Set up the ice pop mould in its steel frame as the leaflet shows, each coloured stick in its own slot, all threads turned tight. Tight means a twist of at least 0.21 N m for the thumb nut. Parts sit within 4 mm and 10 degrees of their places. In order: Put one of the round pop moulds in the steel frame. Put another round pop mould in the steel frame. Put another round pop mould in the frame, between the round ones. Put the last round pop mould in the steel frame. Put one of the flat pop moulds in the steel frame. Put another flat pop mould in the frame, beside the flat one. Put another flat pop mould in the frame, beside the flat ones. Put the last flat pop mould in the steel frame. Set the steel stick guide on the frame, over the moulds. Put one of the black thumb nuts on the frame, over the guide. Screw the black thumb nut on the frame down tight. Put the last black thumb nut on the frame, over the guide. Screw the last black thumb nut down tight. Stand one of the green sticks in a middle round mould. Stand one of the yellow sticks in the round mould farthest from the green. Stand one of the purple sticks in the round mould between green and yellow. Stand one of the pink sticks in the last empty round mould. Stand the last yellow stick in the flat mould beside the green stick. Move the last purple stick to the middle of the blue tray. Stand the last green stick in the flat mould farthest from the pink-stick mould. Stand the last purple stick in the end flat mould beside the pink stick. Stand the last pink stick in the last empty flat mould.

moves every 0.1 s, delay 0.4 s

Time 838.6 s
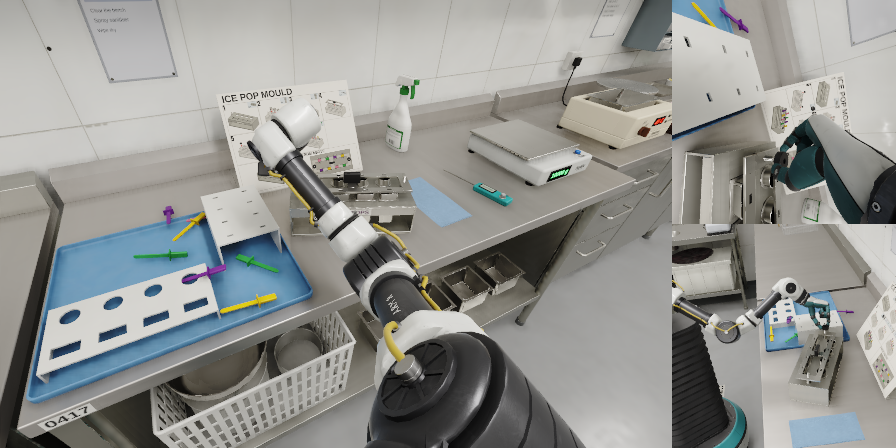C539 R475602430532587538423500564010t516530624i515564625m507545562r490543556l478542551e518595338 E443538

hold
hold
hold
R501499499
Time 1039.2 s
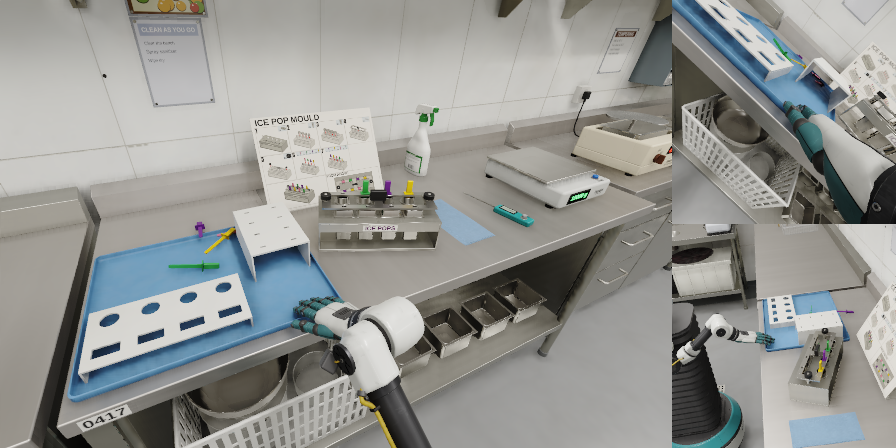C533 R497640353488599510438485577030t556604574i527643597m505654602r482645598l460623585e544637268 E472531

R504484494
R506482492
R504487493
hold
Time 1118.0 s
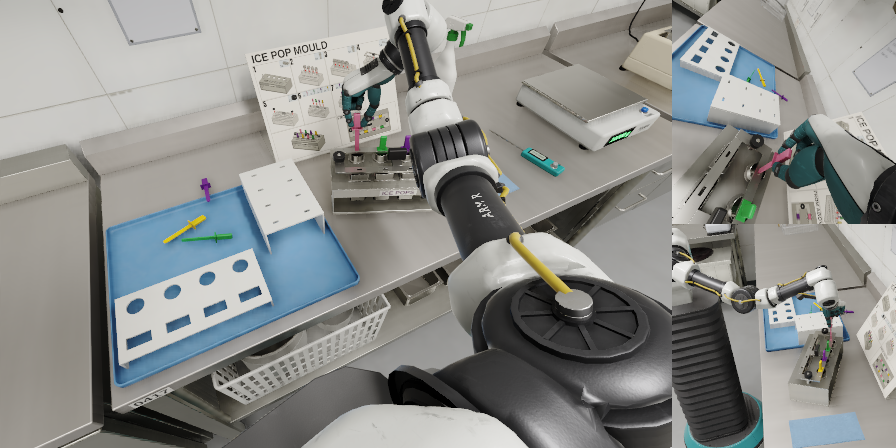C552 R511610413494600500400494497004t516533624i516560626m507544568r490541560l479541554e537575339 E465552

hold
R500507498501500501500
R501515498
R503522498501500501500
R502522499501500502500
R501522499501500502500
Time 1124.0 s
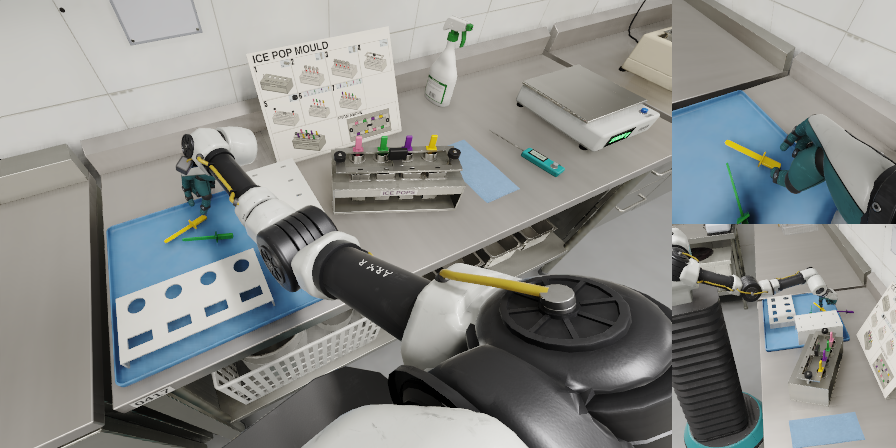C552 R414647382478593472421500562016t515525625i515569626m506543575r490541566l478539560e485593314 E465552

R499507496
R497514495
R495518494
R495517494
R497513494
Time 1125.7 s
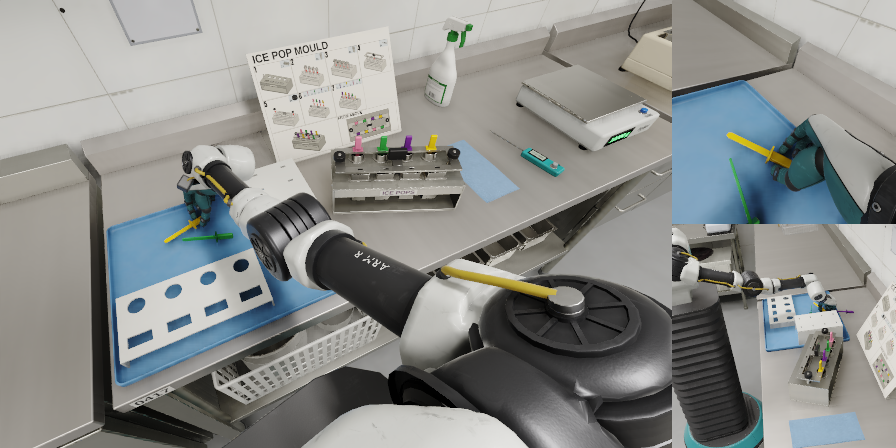C552 R412657381478594473422500562009t516529625i516562626m506543574r490541566l478539560e483588316 E465552

Rt500510497i502490496m501500497r500500498l501501498
Rt500513496i502488495r500500497l501500497
Rm500500497
Rt500513496i502488496m500500497r500500497l500500497
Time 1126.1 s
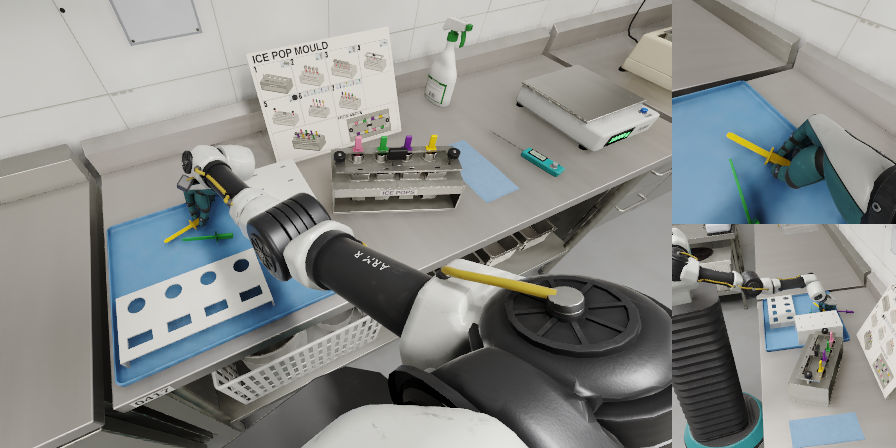C552 R412657381478594473422500562005t516530625i516557626m506543574r490541566l479539560e483588315 E465552

Rm500500497r500500497
hold
Rm500500497r500500497l500501498
R500501497
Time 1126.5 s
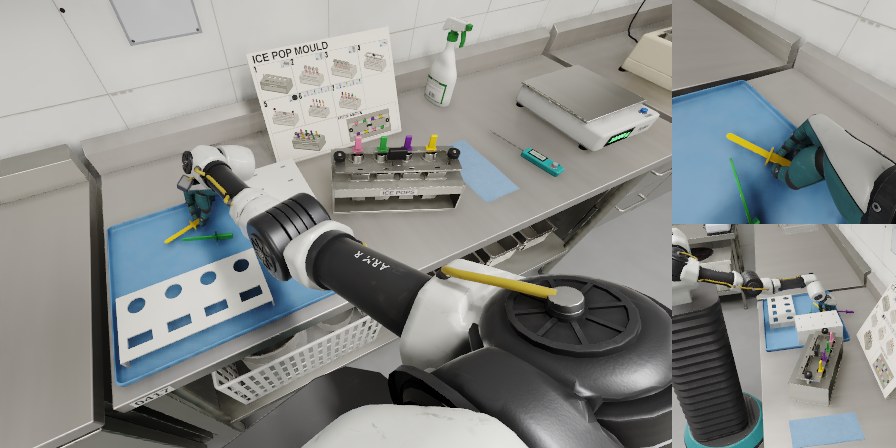C552 R412657380478594472422500562005t516531625i516557626m506543570r490540562l479539556e483588316 E465552

R500496497t500511497i501490496m500500497r500501497l500501498
R500490497t500510498i501491497m500500497l500501498
R500479498t501508499i501493498
R500469499t501506499i501495499m500501499r499501500
R500461498m500501502r499501501l500500501
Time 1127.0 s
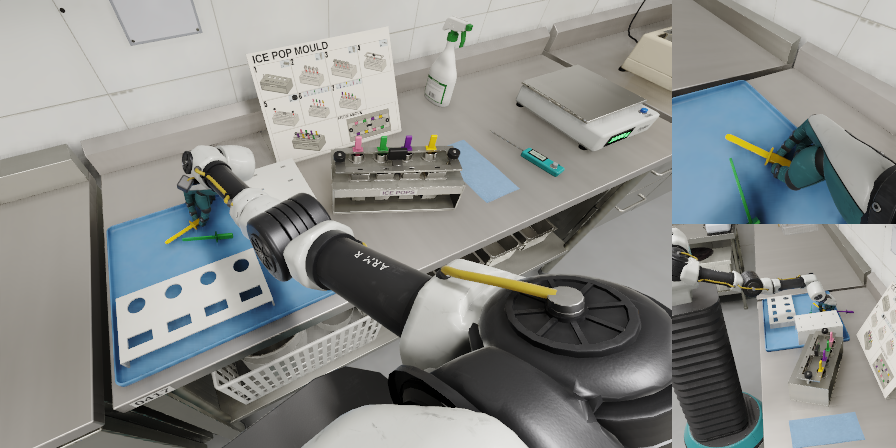C552 R412657380478594472422500562005t516531624i516557626m506543567r491540559l479540554e483588315 E465552

R500456498r500500502l500499502
R500449498i501493498m500500503r500500502
R500444499
R500443499
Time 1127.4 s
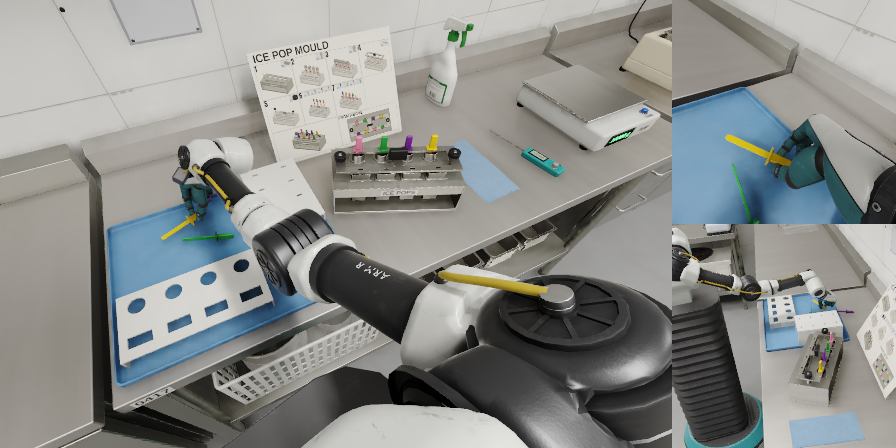C552 R412648380478594473422500562005t516531625i516558626m507544564r490542557l478541552e484594311 E465552

R500440499r500500501l501500501
R502442499500499499500t501507498i501492497
R508444501501498499500m500500499l501500500
R523457507504496498500r500500499
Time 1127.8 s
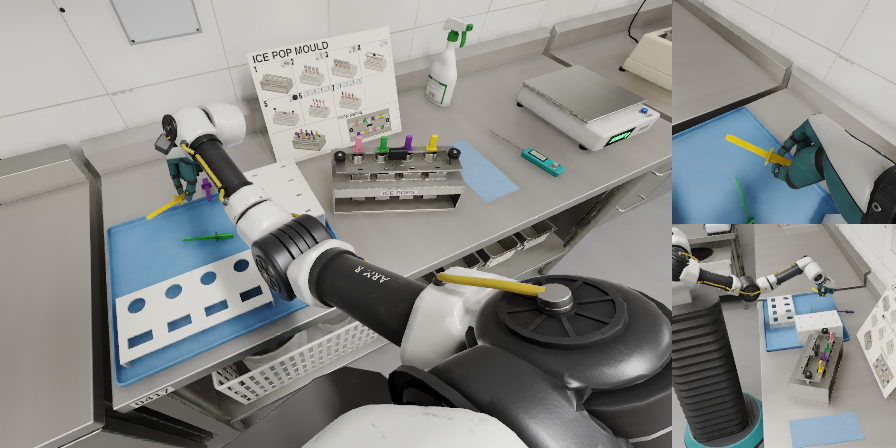C552 R412627380478594473422500563005t516531625i516558626m507544568r490542559l478540554e483593312 E465552

R538471513508494498500i501494498
R548486517510493497500i501493498
R551495518510492497500
R551498518510492496500
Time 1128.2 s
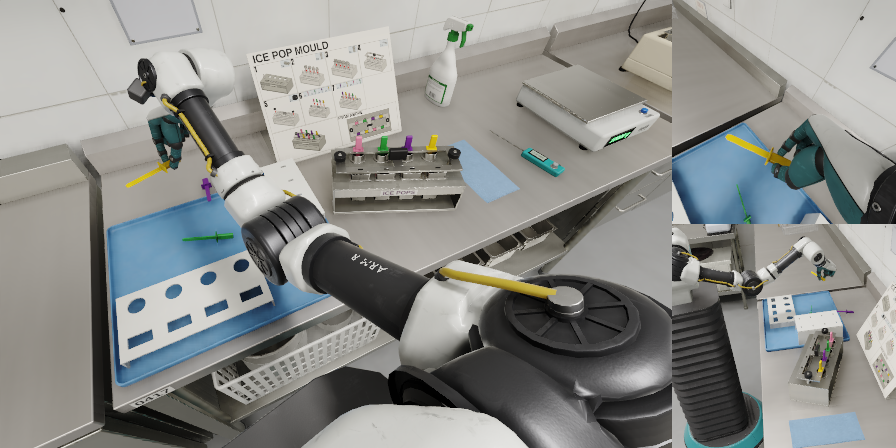C552 R415604381479594474421499561005t516531625i516557626m507544567r490542560l479540554e483587316 E465552

R551498518510492496500t501506499i501494499
R551498517510492496500
R551499517510492496500i501494498m500500501r500500501
R551498518511492497500l500500501
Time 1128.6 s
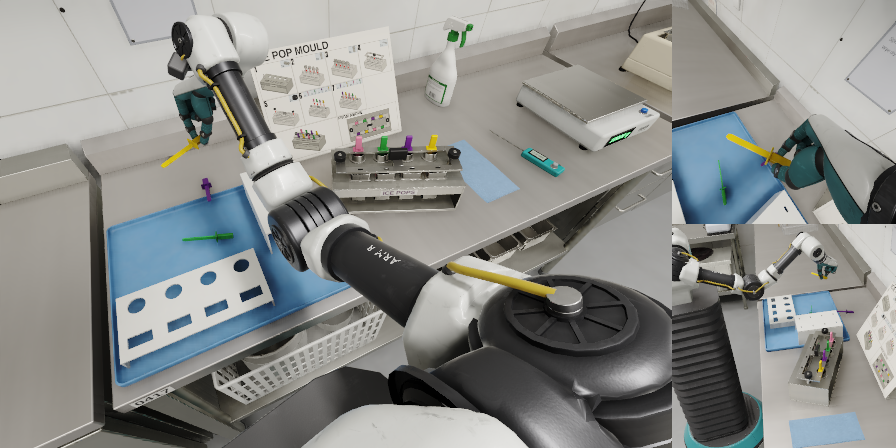C552 R435599389485598486415495552005t516531625i516558626m507544567r490542559l479540554e494591322 E465552

R552498518511492497500
R553498518510492496500
R552499518510492496500
R551498518510492497500
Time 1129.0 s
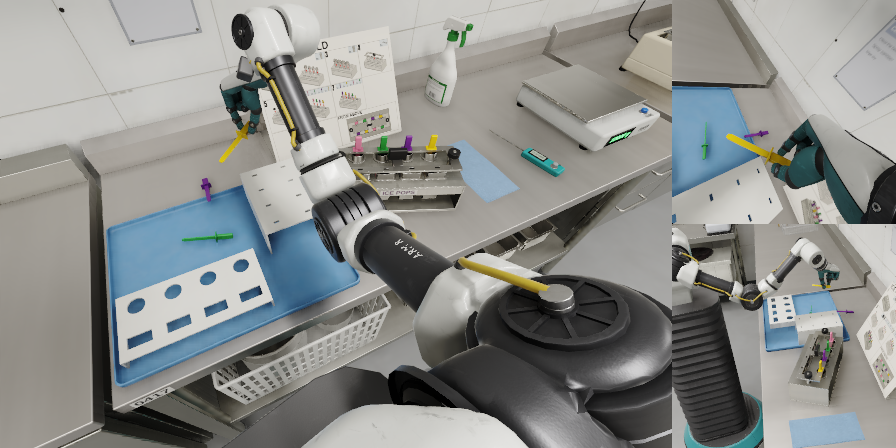C552 R457599397492600499409493541006t516531625i516558626m507544567r490541560l479540554e510594327 E465552

R552499518511492497500
R552498518511492496500
R552499517510492496500
R552498518510492497500
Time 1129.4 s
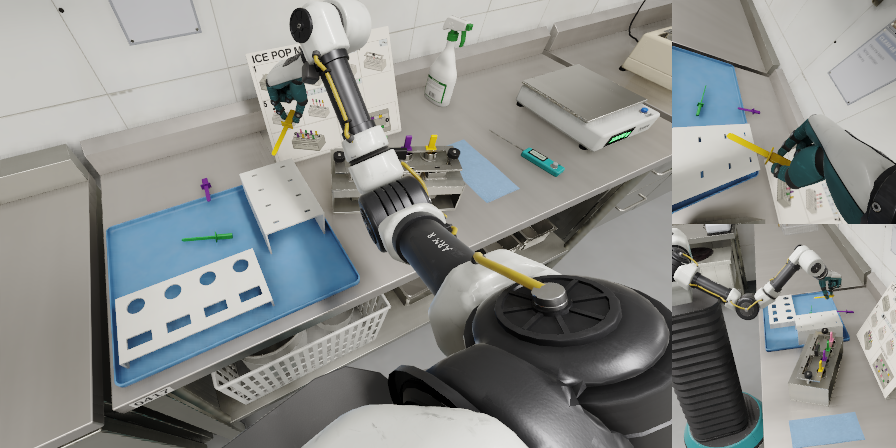C552 R479599406496599514405492529006t516531625i516558626m507544568r490542560l479540555e528593330 E465552

R552499518511492497500
R552498518511492497500
R552499517511492496500
R552501517511492496500
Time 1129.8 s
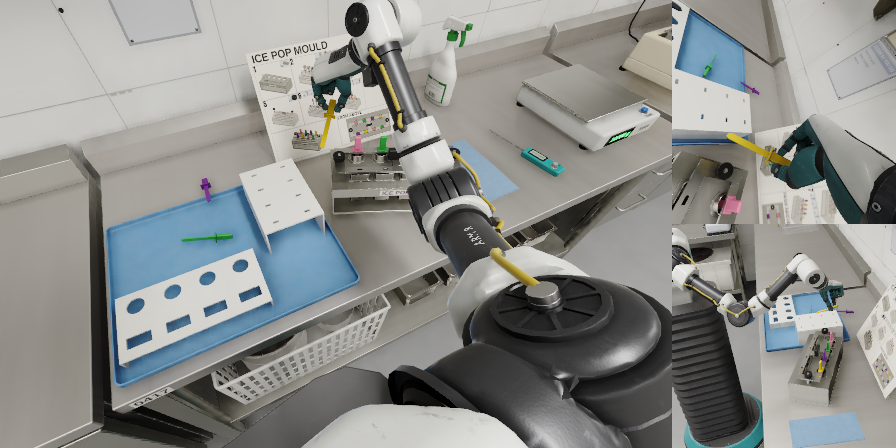C552 R501599414498596528401494516006t516531625i516558626m507544568r490542560l479540555e545589332 E465552

R547505515510493497500
R531511510506496498500
R515517504503498499500
R503512500
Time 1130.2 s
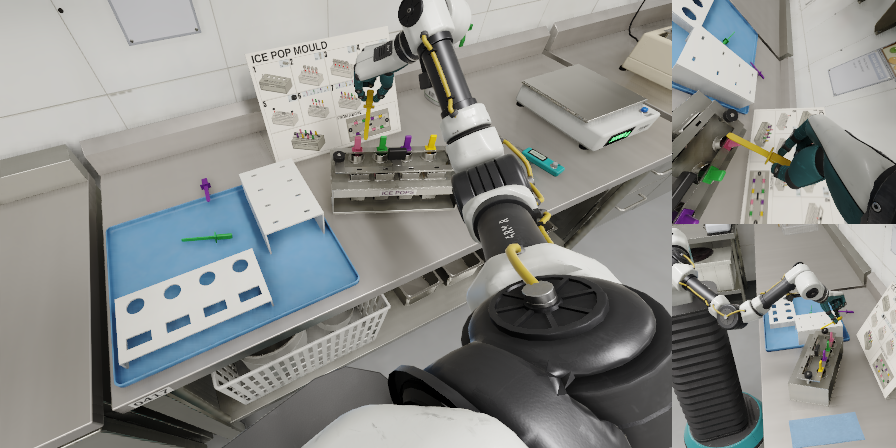C552 R523599423499590543400497503006t516531625i516558626m507544568r490542560l479540555e558583331 E465552

hold
hold
hold
hold
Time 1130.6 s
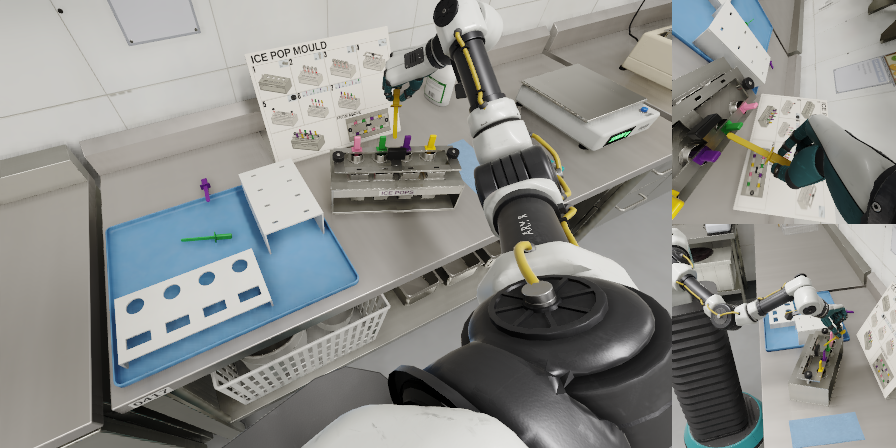C552 R534605428498587550400499497006t516531625i516558626m507544568r490542560l479540555e561581330 E465552

hold
hold
hold
hold
R499498497
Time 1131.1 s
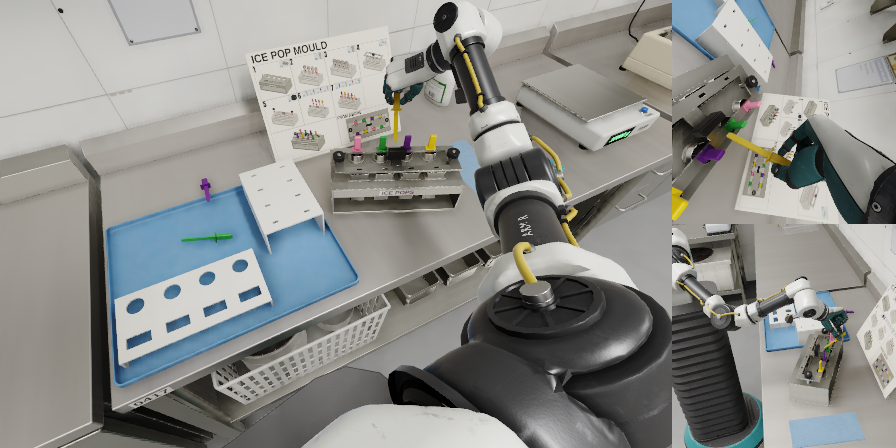C552 R534605428498587550400499498006t516531625i516558626m507544568r490542560l479540555e561581330 E465552

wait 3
R500502490
R500505483
R501501478496500499500
R501493478491500500500
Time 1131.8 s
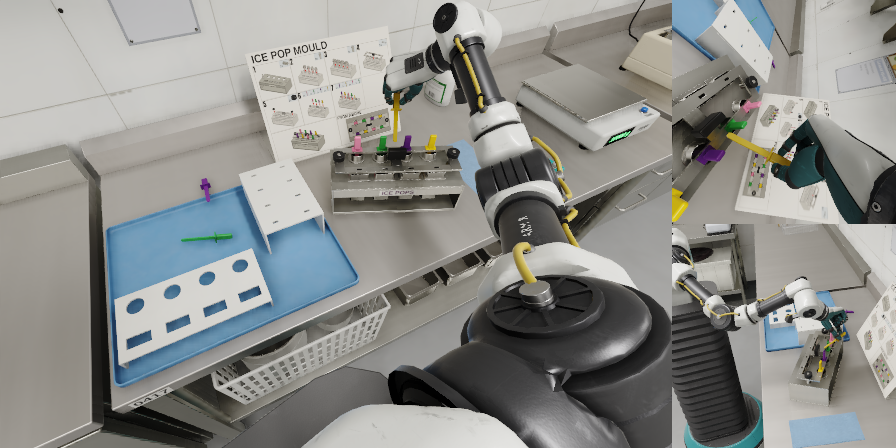C552 R534605428498587550400499497006t516531625i516558626m507544568r490542560l479540555e562582330 E465552

R500489478488500500500
R500488479488500500500
R499490478487500500500
R500492477487500499500
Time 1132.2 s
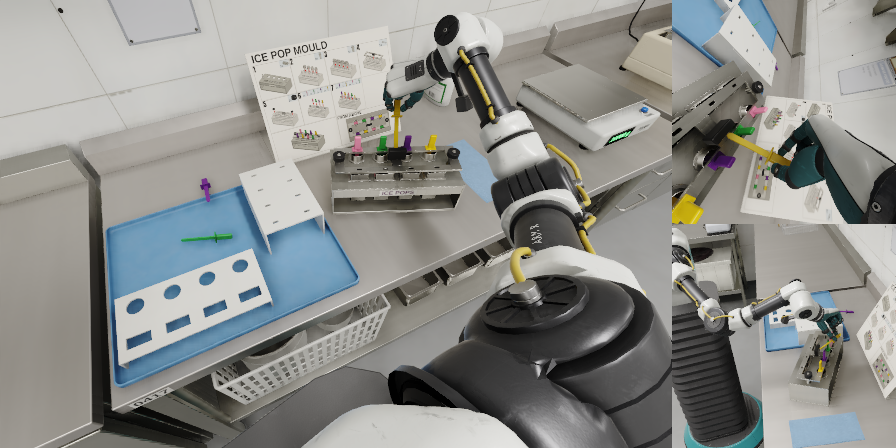C552 R534607421499588547400500498006t516531625i516558626m507544568r490542560l479540555e569582326 E465552

R501495476487500499500
R501497477487500500500
R500499479487500500500
R500500483488500500500
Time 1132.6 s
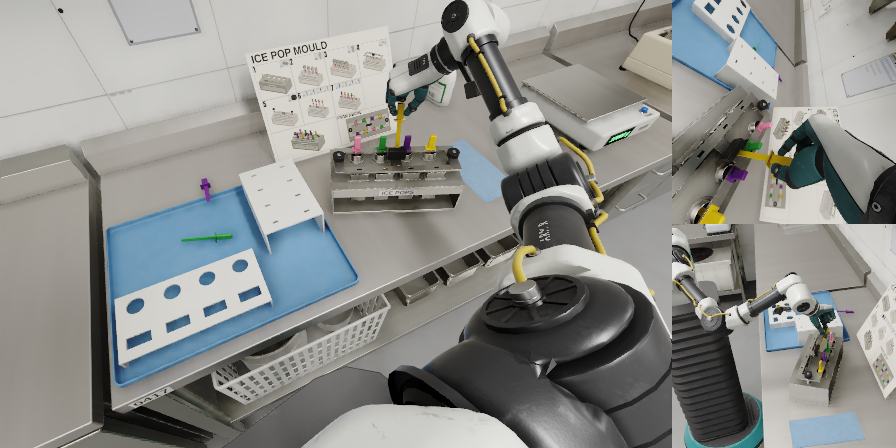C552 R534603412499595530400499498006t516531625i516558626m507544568r490542560l479540555e571580326 E465552

R499498495491500500500
R498492506495500500500
R496482507497499499500
R493475500498499499500
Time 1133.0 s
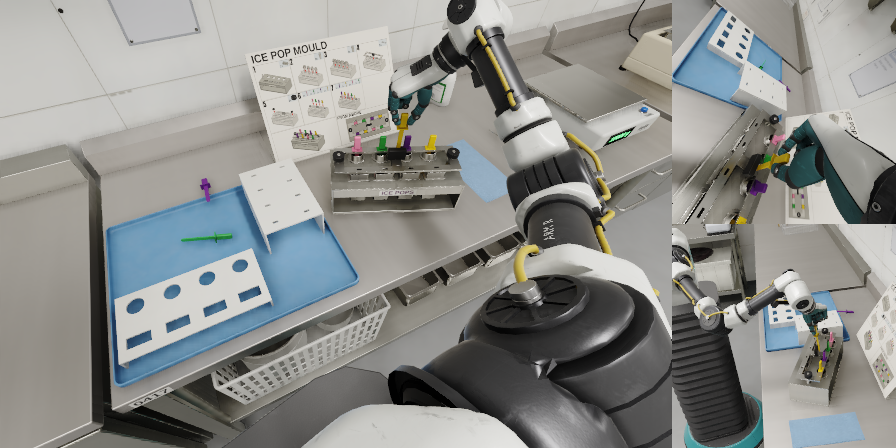C552 R535603403500599512400500498006t516531625i516558626m507544568r490542560l479540555e571579326 E465552

R485485484497500499500
R479501471496501500500
R483514474497500500500
R492517486
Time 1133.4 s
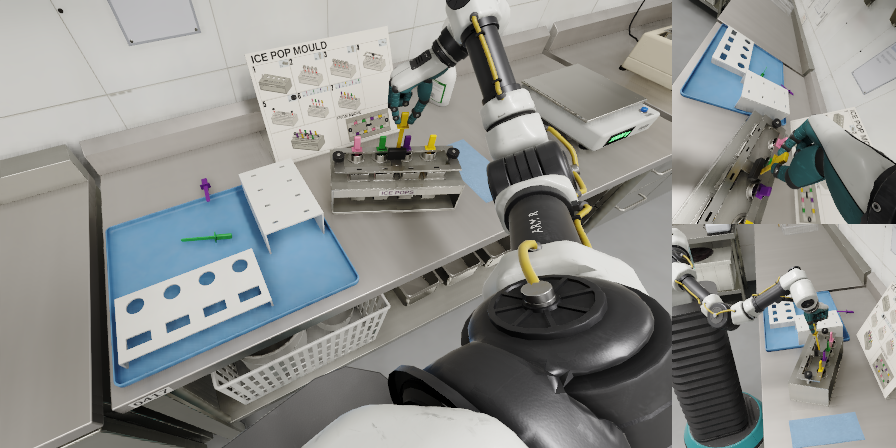C552 R534599404500600504400500497006t516531625i516558626m507544568r490542560l479540555e562577332 E465552

R497512496
R499504499
hold
Rt499506498
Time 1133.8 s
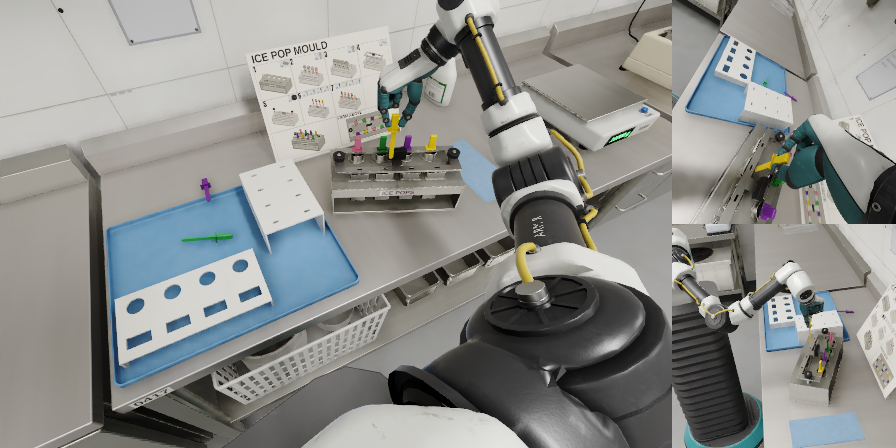C552 R527601396500600501400500497006t516531625i516558626m507544568r490542560l479540555e568581327 E465552

hold
hold
hold
hold
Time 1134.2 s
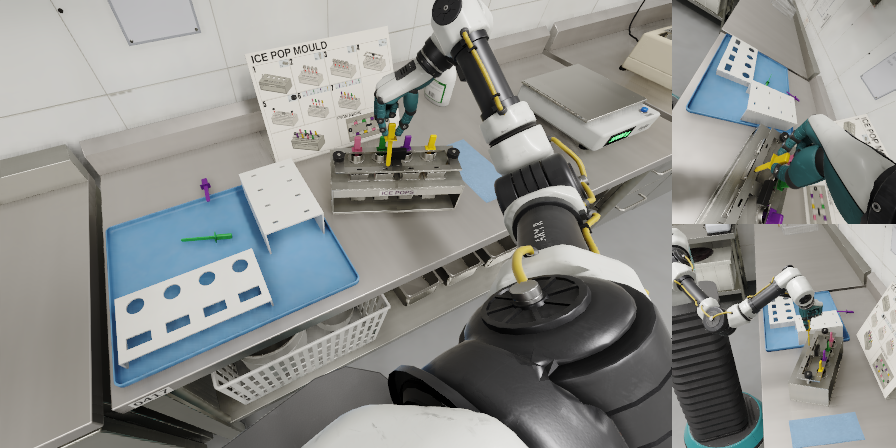C552 R527603396500600500400500497006t516531625i516558626m507544568r490542560l479540555e568582327 E465552

hold
R497502499500501501500
R495505500500501502500
R496504500
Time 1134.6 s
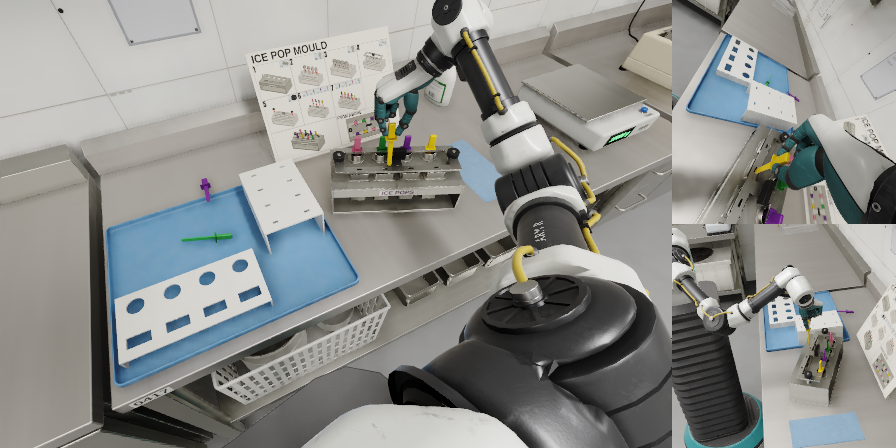C552 R527603396500600500400500497006t515531624i516557626m507544568r490542560l479540555e568581327 E465552

R498501500500500501500
hold
R499498498
Rt502506499
hold
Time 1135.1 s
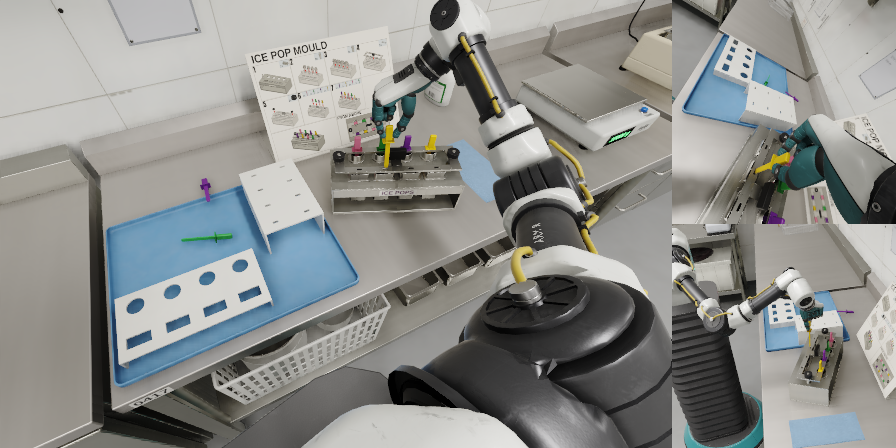C552 R526605396498600500400498498006t515531624i516557626m507544568r490542560l479540555e568582327 E465552

hold
R500501498
R500504498
R500505498
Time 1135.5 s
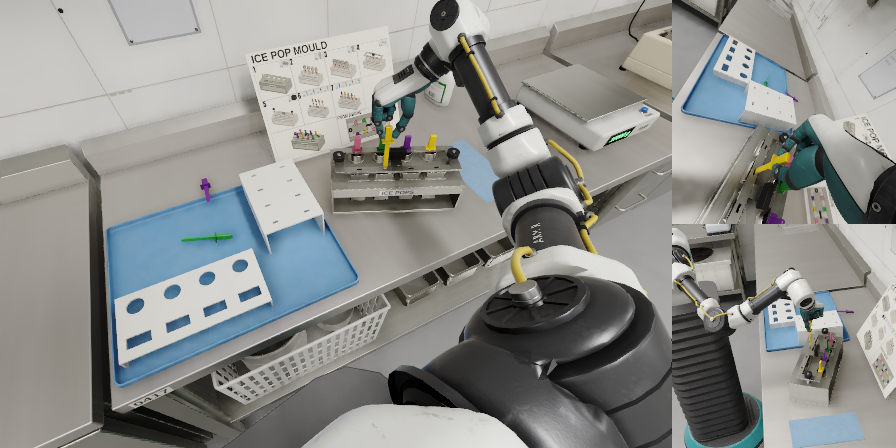C552 R526605396498600500400498498006t516530625i516557626m507544568r490542560l479540555e568582326 E465552

R500505499
hold
hold
R499499498
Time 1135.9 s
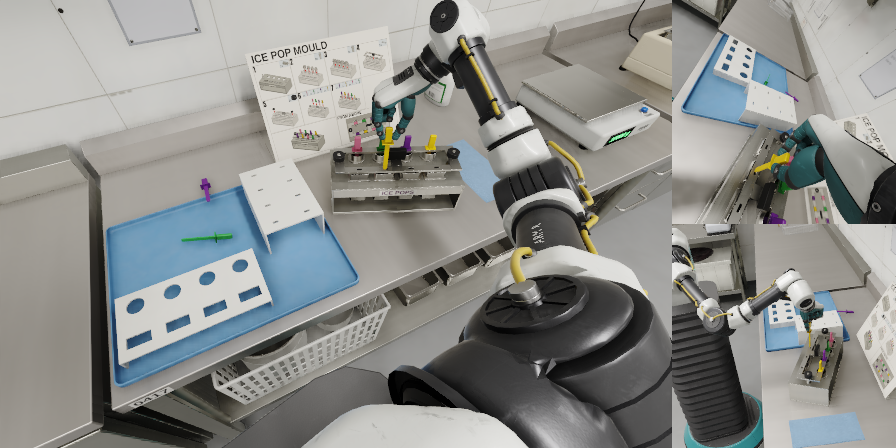C552 R526606396497600500400497498006t517530625i516557626m507544568r490542560l479540555e568583326 E465552

hold
hold
hold
Rt500507498
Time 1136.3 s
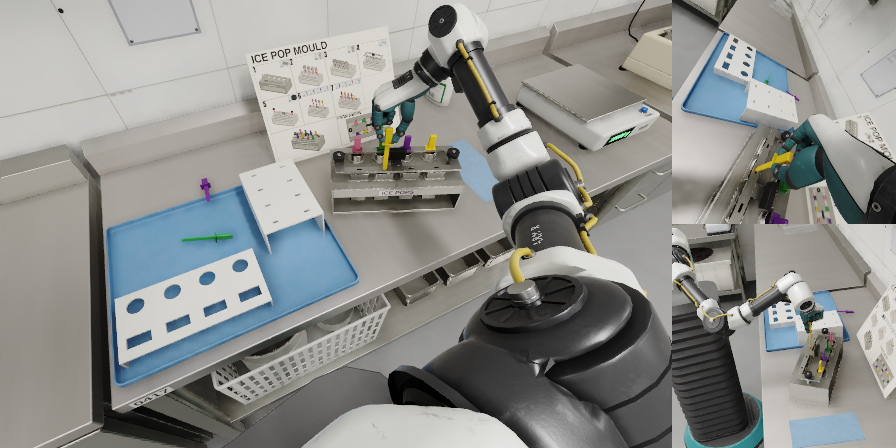C552 R526608396498600500400498498006t517530625i516557626m507544568r490542560l479540555e568583326 E465552

Ri501494498
Rt500508498m500500499r500500499l500500499
Ri501493498
Rt500507498
R500496499
R500492499
R499490499i501494498
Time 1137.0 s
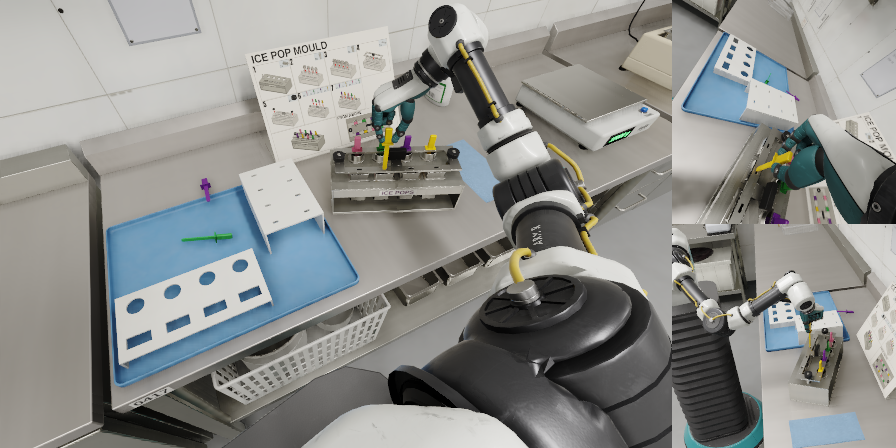C552 R526608396498600500400498498005t516531624i516558626m507544567r490542560l478540554e568583326 E465552

R499490498t500505499
R499493498m500500501
Rl501500501
Rr500500501
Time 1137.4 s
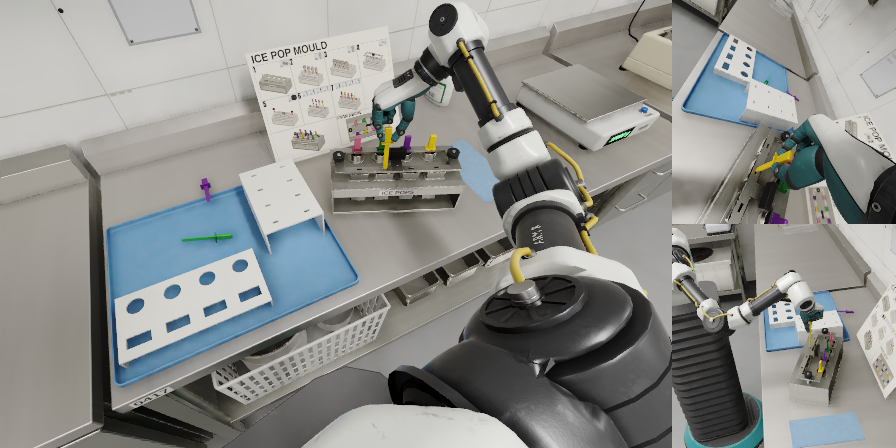C552 R526606396498600500400498498003t516532624i516556626m507544567r490541560l478540554e568583326 E465552

hold
hold
hold
hold
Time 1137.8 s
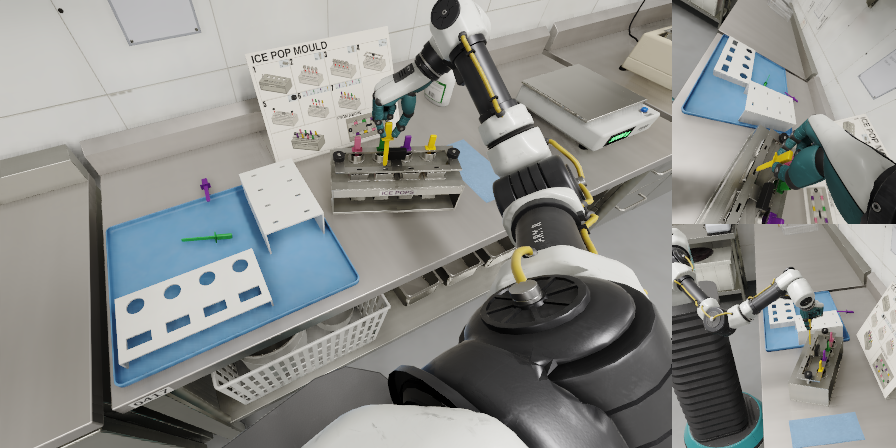C552 R526605396498600500400498498003t516532624i516556625m507544568r490541560l479540555e568582327 E465552

R501502499
R502506499
R502508499
R501506499
R500505499
R500504498
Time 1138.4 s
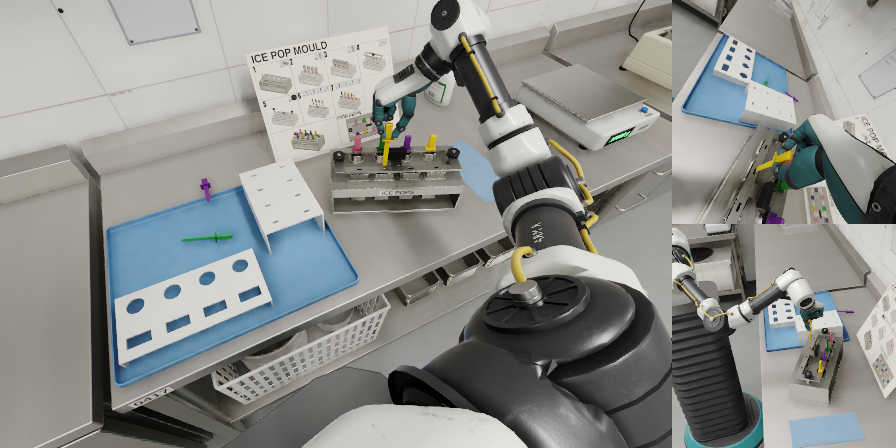C552 R526606396498600500400498498003t516532624i516556625m507544568r490541561l479540555e568583326 E465552

R500502498
hold
hold
hold
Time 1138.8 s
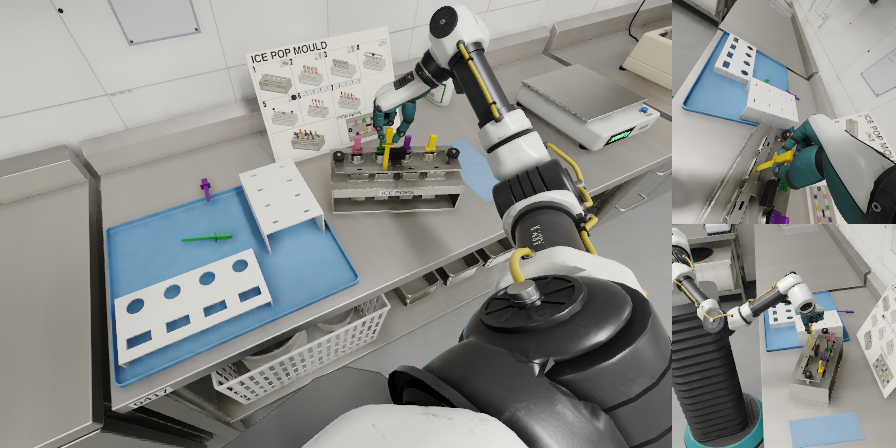C552 R527609397498600500400498498003t516532624i516556625m507544568r490541561l479540555e568584326 E465552

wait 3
R499507498
R500516498
R500522498501499501500
R500523498
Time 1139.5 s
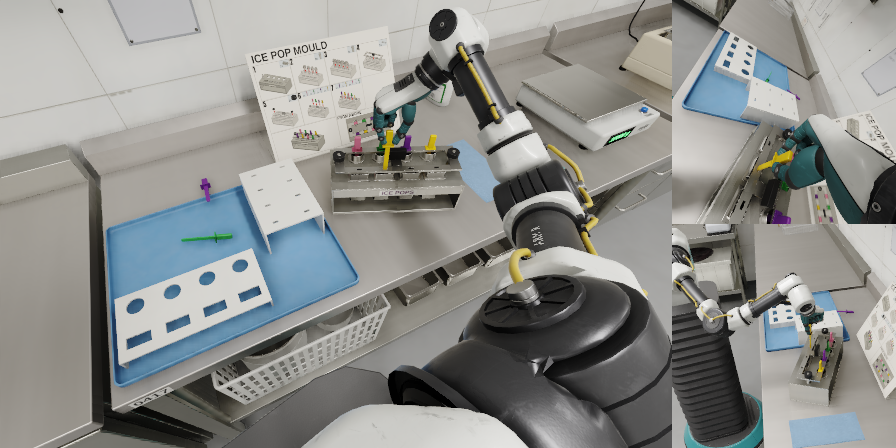C552 R527610397498600500400498498004t516532624i516556625m507544568r490541561l479540555e568584326 E465552

R500523497
R501520497501500500500
R501516498
R500511498t500504499i500497499
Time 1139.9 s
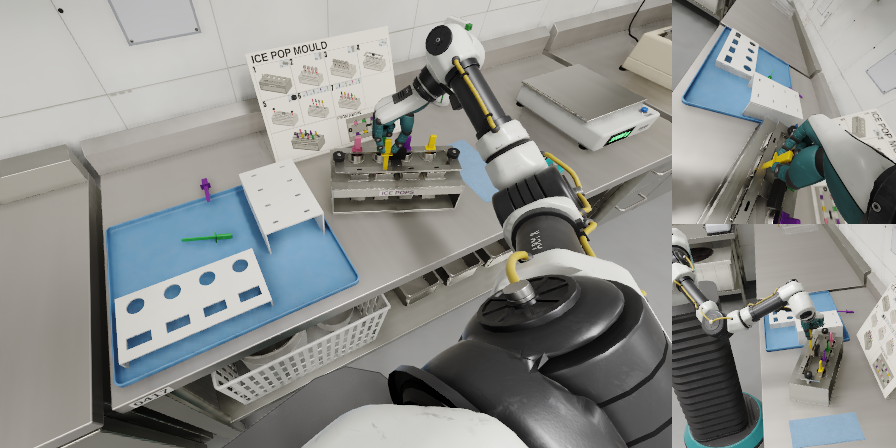C552 R527618396497600501400497497004t516532624i516556626m507544568r490541561l479540555e569586324 E465552

R499505498t500501500i500499500
Rt500499500i500501500
Rt500497500i500503500
Rt500495500i500505500
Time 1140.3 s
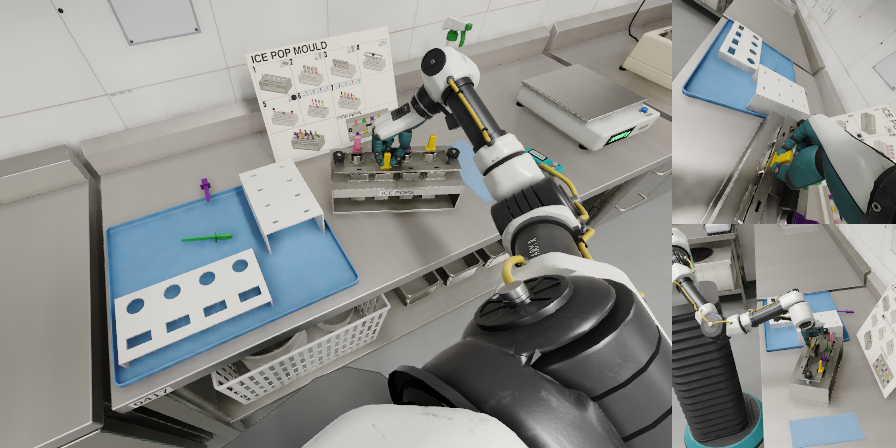C552 R527626396497600501400497497004t516532624i516557626m507544568r490541561l479540555e569589322 E465552

Rt500493500i499509500m500500502r500500502l500500502
Rt499497500i499507500m500499504r500498503
Rt499501500r500498503
Rm500499503r500499503l500500502
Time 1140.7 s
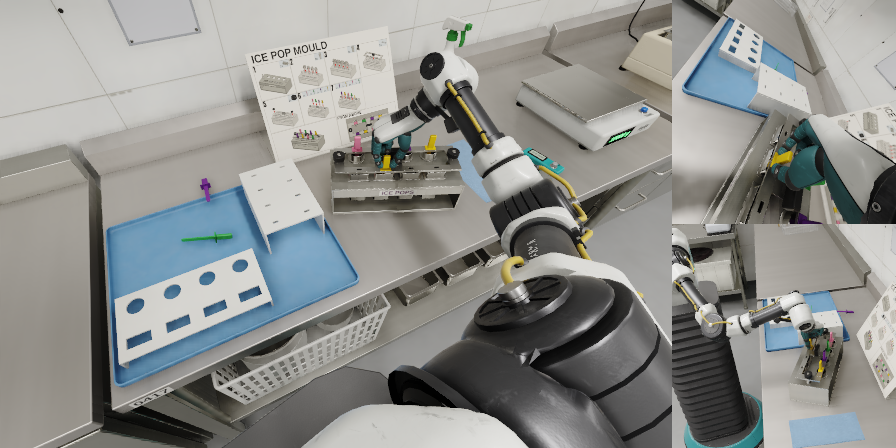C552 R527627396497600501400497497009t516529624i516560626m507544568r490541561l479540555e569589322 E465552

Rm499500502
Rm499500502
Rr500500501l500499501
Rm500500501
R500497498i500499500
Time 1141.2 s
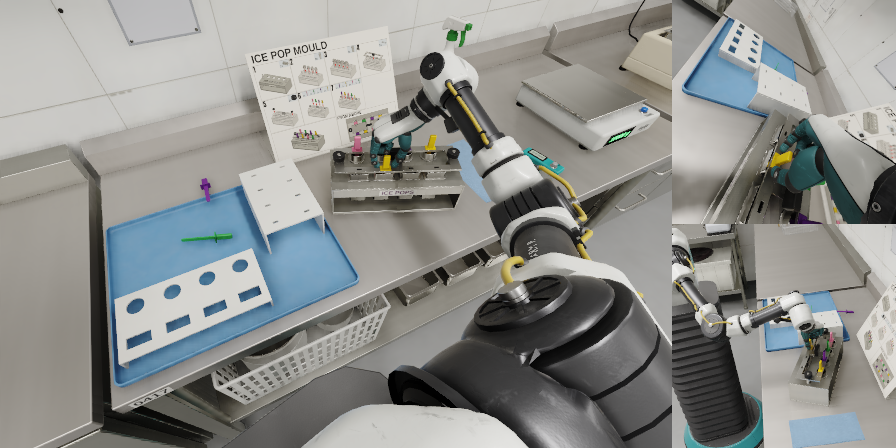C552 R527626396497600501400497497013t515527624i515567626m506543573r490540565l479540558e569589322 E465552

R500488498l500500501
R500477498
R500467499
R498465498501499500500
R480471496503498501500
R460481494506497501500
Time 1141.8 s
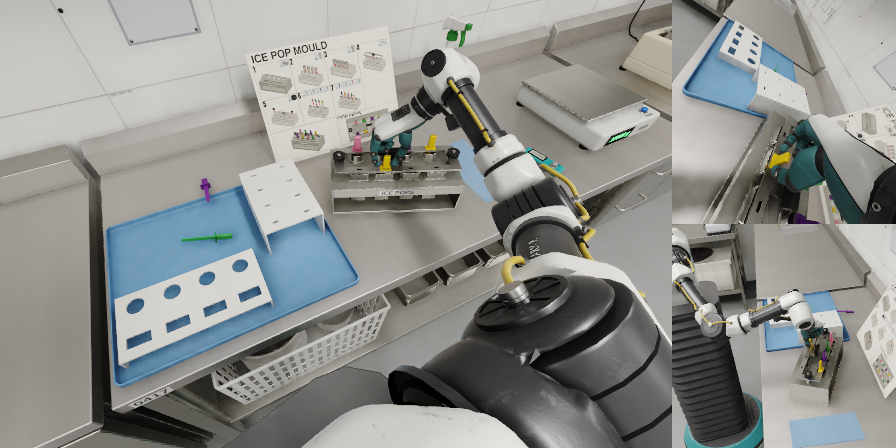C552 R527622396496600502400496497013t515527624i515566626m506543574r490540566l478539560e570588322 E465552

R446489494508496502500
R441495494509495502500
R439499493510494502500
R440499493510495501500
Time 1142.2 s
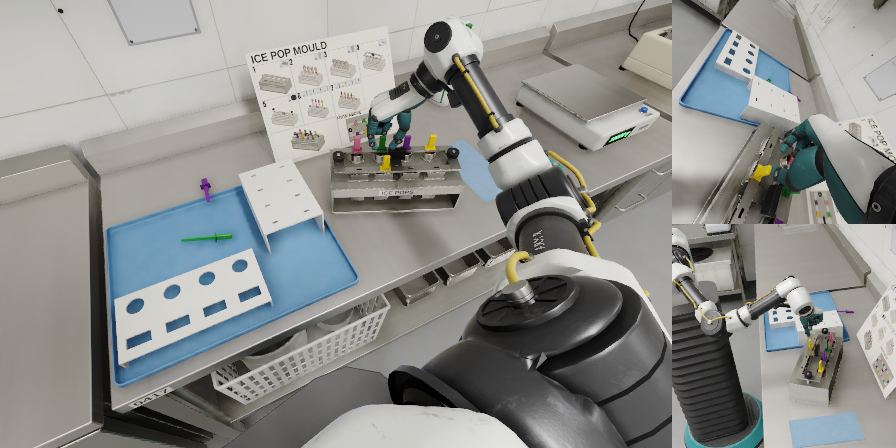C552 R519611395496600506400496494013t515527624i515566626m506543574r490540566l478539560e567587324 E465552

R441499493510495502500
R441498493510495502500
R440499493510495502500
R441498493510495501500
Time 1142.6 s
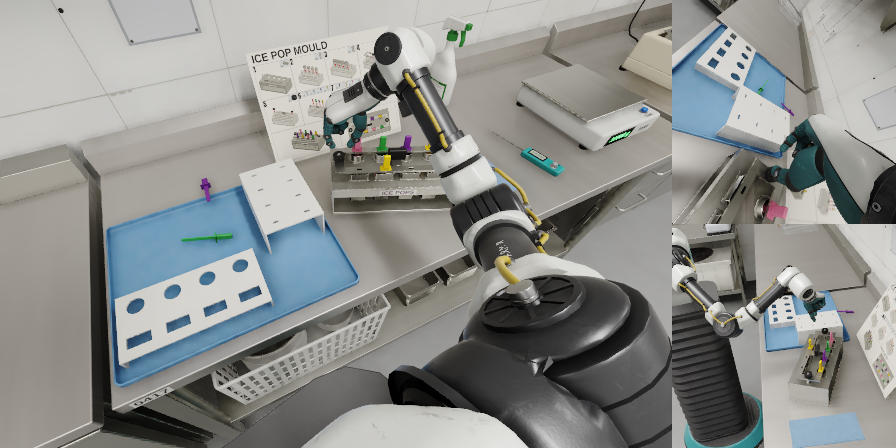C552 R495610394492598519401495486013t515528624i515566626m506543574r490540566l478539560e550597325 E465552

R442499493510495501500
R442499492510495502500
R441499492510495502500
R441498493510494502500
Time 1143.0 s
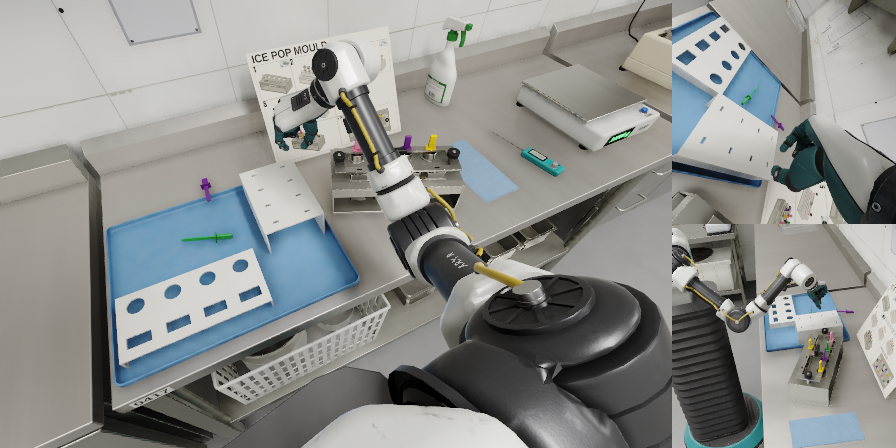C552 R470610392488594532403495478013t515528624i515566626m506543574r490540566l478539560e526604322 E465552

R442498493510495502500
R442500493510495502500
R444507493510495501500
R449517494509495501500
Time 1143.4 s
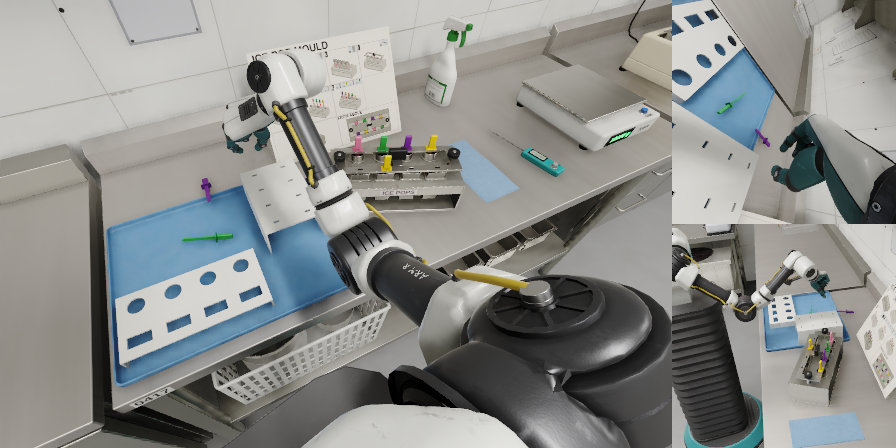C552 R445611391483589543405496470013t515528624i515566626m506543574r490540566l478539560e504604316 E465552

R466534495506497501500
R483549497504499501500
R496558498
R501556499
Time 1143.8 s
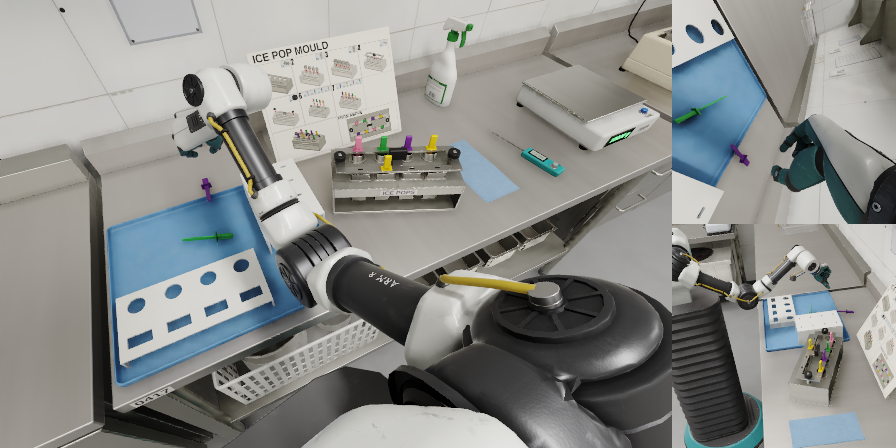C552 R422614389478582553407499463013t515528624i515566626m506543574r490540566l478539560e488600310 E465552

R502545499500500501500
R501532498
R500515498
hold
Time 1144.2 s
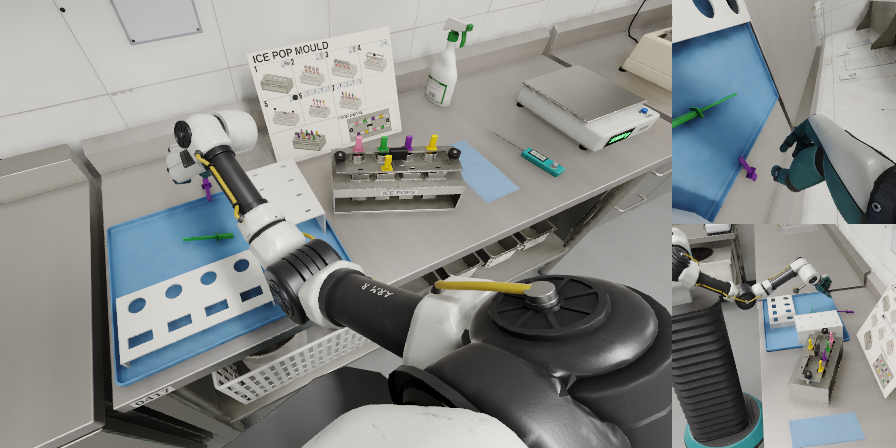C552 R417636389477580555408500462013t515528624i515566626m506543574r490540566l478539560e489604306 E465552

R500499499
hold
hold
hold
